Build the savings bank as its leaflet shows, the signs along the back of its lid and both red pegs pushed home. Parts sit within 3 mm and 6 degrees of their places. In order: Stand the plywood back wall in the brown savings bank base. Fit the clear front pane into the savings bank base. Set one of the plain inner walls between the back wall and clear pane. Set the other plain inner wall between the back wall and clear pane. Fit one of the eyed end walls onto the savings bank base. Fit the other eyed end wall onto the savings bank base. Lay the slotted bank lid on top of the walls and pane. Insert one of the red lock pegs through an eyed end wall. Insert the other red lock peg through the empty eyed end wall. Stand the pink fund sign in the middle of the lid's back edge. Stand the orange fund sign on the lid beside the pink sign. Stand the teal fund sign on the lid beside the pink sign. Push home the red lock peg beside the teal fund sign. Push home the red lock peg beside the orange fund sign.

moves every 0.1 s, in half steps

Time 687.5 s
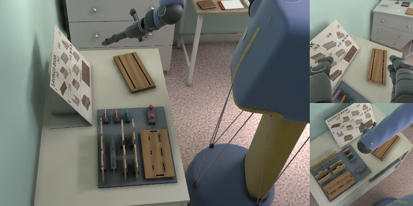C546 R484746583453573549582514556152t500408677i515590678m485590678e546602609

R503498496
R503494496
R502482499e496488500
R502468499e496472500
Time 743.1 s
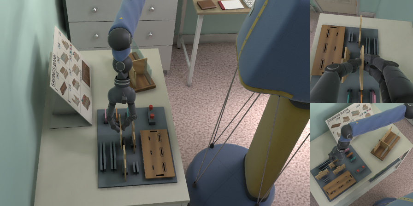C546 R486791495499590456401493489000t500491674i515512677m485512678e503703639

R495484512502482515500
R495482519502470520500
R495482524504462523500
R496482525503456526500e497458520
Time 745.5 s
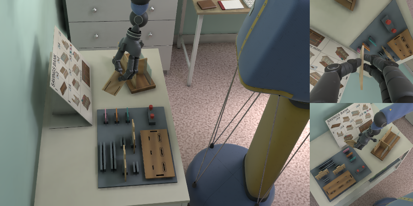C546 R483771552474590465576497435000t500491674i515512677m485512677e515652680

R506484556517454522500e528468542
R506484556519456521500
R505484554519456521500
R506486556521456520500
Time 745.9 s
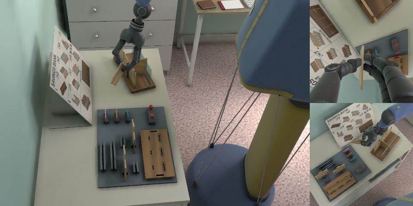C546 R483768565470590468592518464000t500491674i515512677m485512677e521645688

R508486555520456519500
R507488553520456519500e532478541
R509488552520456519500e532476537
R509488552521456518500e531478535
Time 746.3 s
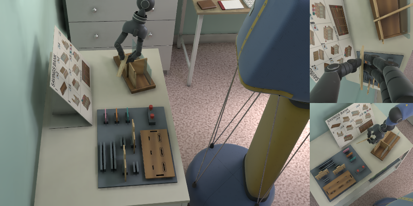C546 R485766577467590471594534500000t500491674i515512677m485512677e528640696

R508488551521456518500e531482535
R507492549520456516500e532486537
R507492549520456516500e532488537
R509492548522458515500e530490533
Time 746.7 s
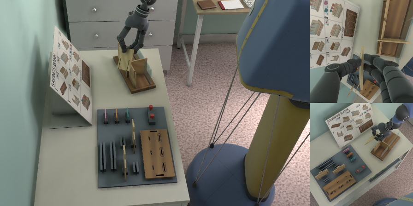C546 R486765589465590474583542536000t500491674i515512677m485512677e535635704

R508494546522458515500e529490532
R507494544522456515500t500522489m500474487e531490531
R508494543524456514500e530512541
R507496542524456514500e529532548
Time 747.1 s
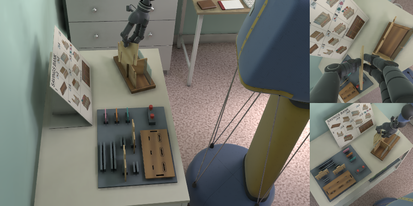C546 R487764599463590477561542567000t500491675i515512677m485512678e541634710

R507498542524456514500
R506500540524458514500
R506498536523458512500
R507500533525456511500e525530536
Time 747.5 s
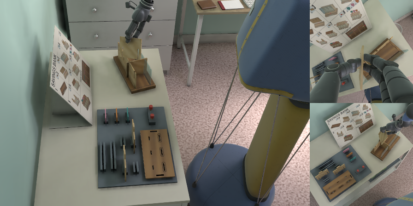C546 R488764608461590481532532589000t500491675i515512677m485512678e546636717

R506500531525456511500e526534538
R507504533525456511500
R505502529525456511500
R506504527525456511500
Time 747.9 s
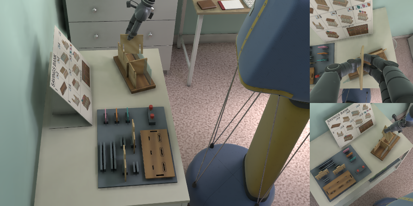C546 R489765615459590484497516599000t500491675i515512677m485511678e550640722

R505506525525458511500
R505506525524460510500e520528528
R504508523521466509500e518540529
R505510518515476506500
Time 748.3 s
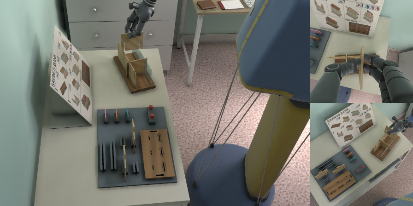C546 R490768621457589487470499595000t500491675i515512677m485511678e554645726

R503508510511484503500
R501504502505492502500
R502502499503496501500
Rt500522489i500476487m500474486
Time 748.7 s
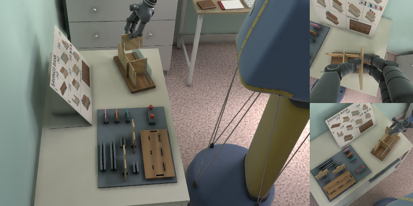C546 R490769622457590488464495593000t500491675i515512677m485511678e554646727

hold
hold
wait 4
R499504494502498499500
R498514492
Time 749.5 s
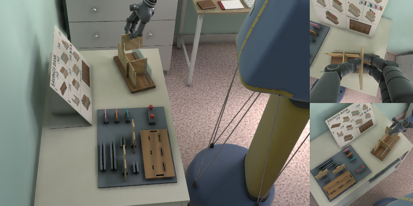C546 R490770622457590488463495593000t500491675i515512677m485511678e553646727

R499528494502498499500
R502536495
R503542496
R503542498
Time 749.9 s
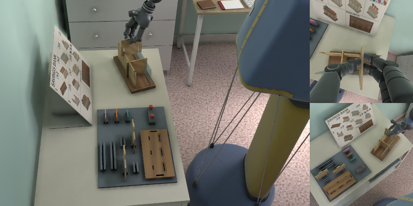C546 R489778622458590489463494593000t500491675i515512677m485511678e550652725

R502534499e497526502
R503524498t500521490i500475487m500474485
R503520496
R503520496
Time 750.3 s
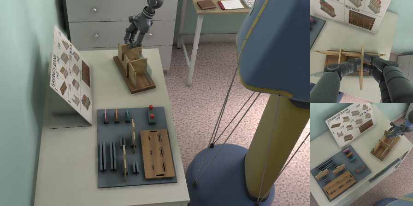C546 R489784622458590489463494593000t500491675i515512677m485511677e549656725

R502528499
R502534499
R501536497
R503534496e499524503
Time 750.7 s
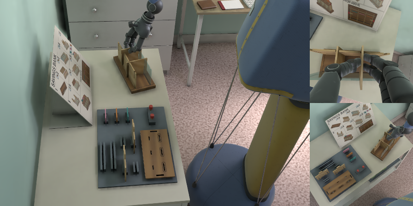C546 R489792622458590489463494593000t500491675i515512677m485511677e547661725

R503524498
R503514498
R503506498
R503502496
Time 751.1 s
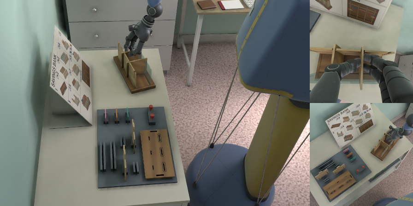C546 R489796622458590489463494593000t500491675i515512677m485511677e547664724

hold
hold
R501498497
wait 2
Rt500511496i500487494m500486494
Rt500500499i500499500m500499500
Rt500498500i500501500m500501500
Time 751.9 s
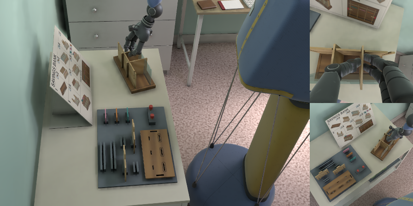C546 R489796622458590488463494593000t500490675i515512677m485512678e547664724

Rt500497500i500503500m500503500
Rt500497500i500503499m500503499
hold
Ri500502500
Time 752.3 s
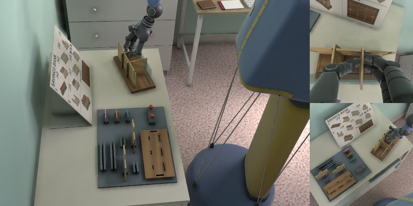C546 R489797622458590489463494593007t500486675i515516677m485515677e546664724

Rt500497501i500501501m500502501
Rt500496501i500501501
Rt500496501
hold
hold
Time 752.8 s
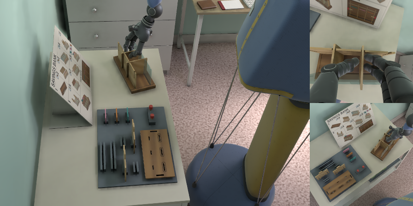C546 R489797622458590489463494593012t500482676i515517678m485517678e547664724

R503480498
R503462496t500499500i500501500
R503456496
R504460491
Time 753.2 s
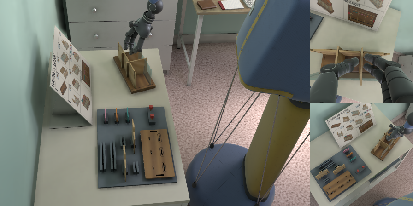C546 R489790621458590488463494593013t500481676i515518678m485517678e548660725

R503464473496502500500
R501468453491506500500e483488482
R503474436486514499500e475490475
R503476420479520496500
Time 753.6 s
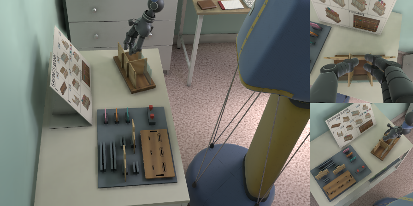C546 R490784611457589484470503595014t500481676i515518678m485517678e544657721

R506480412473526492500
R506482405469530490500
R507484402468530488500e470516471
R503486400470528487500
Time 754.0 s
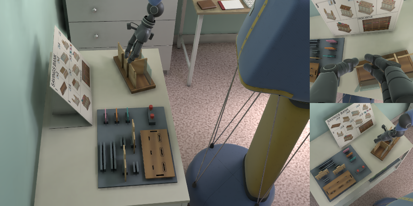C546 R490780590460587473492526596014t500481676i515518678m485517678e536659713

R504488397472528486500
R506490396472526486500e463528459
R503490395473524485500e463522454
R503492395475524484500
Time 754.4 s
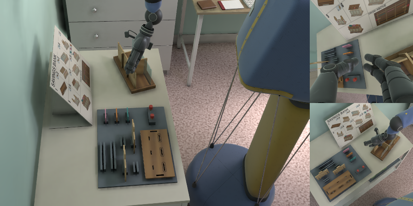C546 R491779567463586463515544589014t500481676i515518678m485517678e526662701

R503494395479524482500
R503494395479522480500
R505496394481522479500e461524435
R502496393484522479500e460524429
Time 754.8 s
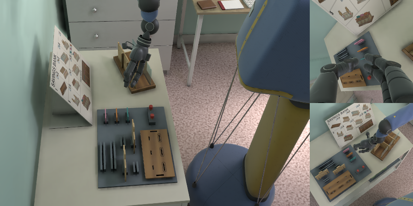C546 R491778545470585457537552577014t500481676i515518678m485517678e516667686

R504496392486522478500e463524427
R502498393486524476500e465526426
R503502395487524473500e468530424
R500498394490522474500
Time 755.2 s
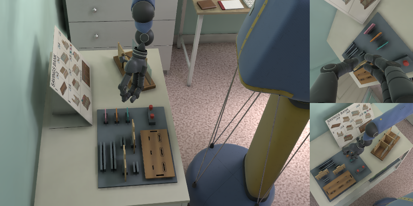C546 R491778522478586453560550563014t500481676i515518678m485517678e508672668

R502506393491522473500
R499498393493524472500
R502504393494526469500
R502504393495528466500e483534409
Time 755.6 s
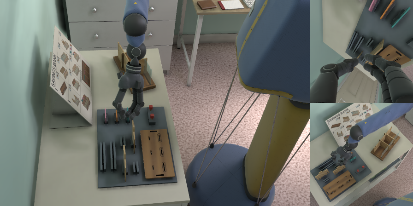C546 R491780498490587452580536548014t500481676i515518678m485517678e502679648

R501506396497528465500
R499504397498528464500
R501508403498530464500
R501506412500530468500
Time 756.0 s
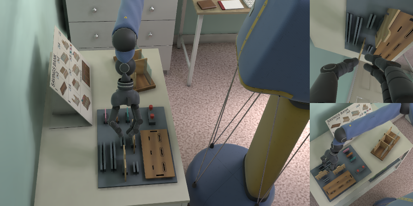C546 R491781477503587451595512528014t500481676i515518678m485517678e500687627

R503506427500526472500
R501504440501520477500
R501504461501512486500
R502502476501506493500
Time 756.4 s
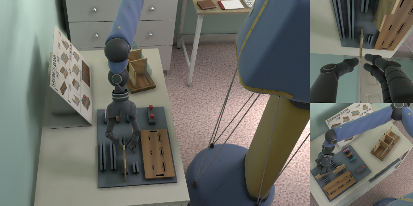C546 R491783466511587451599497516014t500481676i515518678m485517678e500693614

R502502487501504497500
R501502493
R503500496500502500500
hold
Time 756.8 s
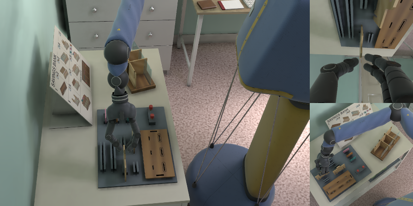C546 R491783464511587451599495514014t500481676i515518678m485517678e500694612

hold
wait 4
R501498502
hold
hold
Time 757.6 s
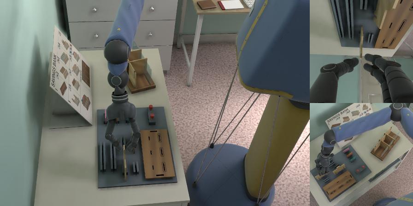C546 R491783465511587451599496514014t500481676i515518678m485517678e500694613

hold
R503512498
R503528498
R502536499e503516496
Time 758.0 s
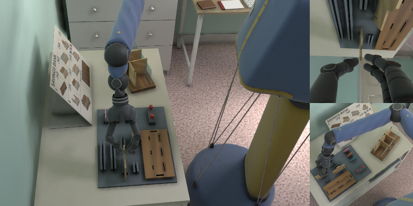C546 R491787465511587451599495514014t500481676i515518678m485517678e500696612

R500536500
R500534500
R502536499
R503528498
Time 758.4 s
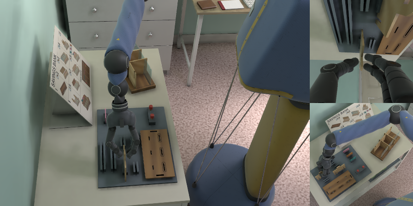C546 R491796465511587451599495514014t500481676i515518678m485517678e501700612

R503520498
R502508499
hold
hold
Rt500504500i500496500m500495500
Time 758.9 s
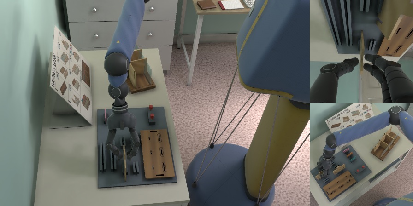C546 R491797465511587451599495514014t500481676i515518678m485517678e501702611

hold
Ri500496500m500495499
Rt500504500i500495500m500494499
Rt500504500m500495500
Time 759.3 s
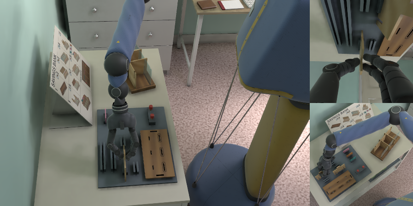C546 R491797465511587451599496514004t500486676i515513678m485511678e501702611

Ri500495500
Rt500499500i500495500m500501500
Rt500506498i500496499m500495498
Rt500517491i500488494m500486493
Rt500528485i500481490m500478490
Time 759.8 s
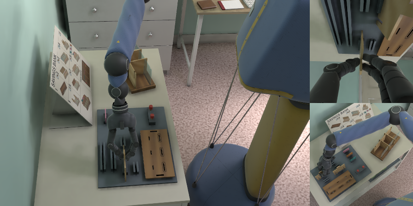C546 R491797465511587451599495514000t500487676i515510678m485510678e501702611

Rt500530483i500478488m500477488
hold
hold
R502480499t500528484
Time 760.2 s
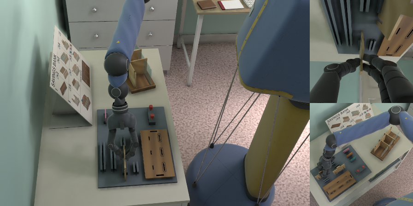C546 R491797465511587451599495514000t500488676i515509677m485509678e501702611

R503466501
R502464503
R500472509500502500500
R498478524498508501500
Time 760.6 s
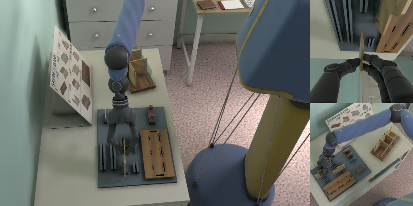C546 R491790466510587451599496513000t500488676i515509677m485509678e501698613

R494478542498512501500
R492474564498520501500
R490468579497526502500
R490466593497528502500
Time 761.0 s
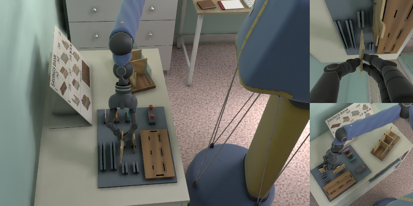C546 R488785481500586448600497496000t500488676i515509677m485509678e501698630

R492466596497526502500e510490604
R492466596498526501500
R490466597498524501500
R490468597498522501500
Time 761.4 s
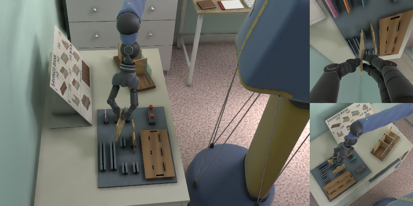C546 R486777503489584447597498477000t500488676i515509677m485509678e504696653

R493468598498522501500
R494468600498522501500e532486597
R494470600498520501500e535480599
R496472599497520499500
